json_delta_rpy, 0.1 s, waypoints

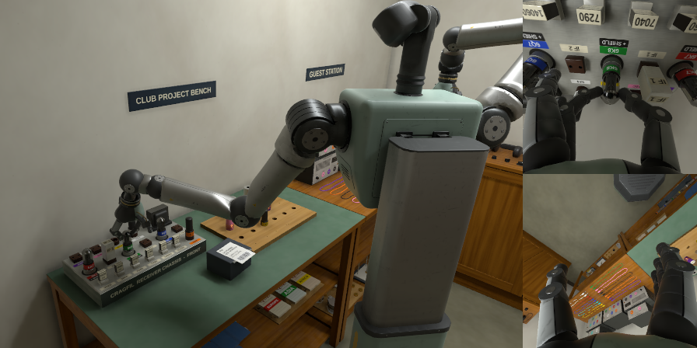R 416 -338 501, 0 0 -100, 0 100 0, 126, tips 0 -75 145, 23 74 147, 0 74 147, -23 74 147. L 342 766 134, 26 20 -94, -65 76 -2, 22, tips 0 22 144, 23 -77 146, 0 -18 146, -23 -76 145. Base. Camera -843 501 845, 91 -14 -38, -14 -99 4

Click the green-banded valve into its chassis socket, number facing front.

{"right": {"position": {"x": 0.7, "y": -0.5, "z": -0.4}, "rotation": {"roll": 0.0, "pitch": -0.1, "yaw": 0.0}}, "left": {"position": {"x": 0.2, "y": 0.1, "z": -2.1}, "rotation": {"roll": 0.1, "pitch": 0.0, "yaw": 0.0}, "grip": 0.05, "thumb": {"thumb_x": 0.0, "thumb_y": -16.9, "thumb_z": -6.5}, "index": {"index_x": 0.0, "index_y": -0.1, "index_z": 0.0}, "middle": {"middle_x": 0.0, "middle_y": 26.0, "middle_z": -12.2}, "ring": {"ring_x": 0.0, "ring_y": -0.1, "ring_z": -0.1}}, "base": {"forward": 0.0, "left": -0.1, "turn_left": 0.0}}
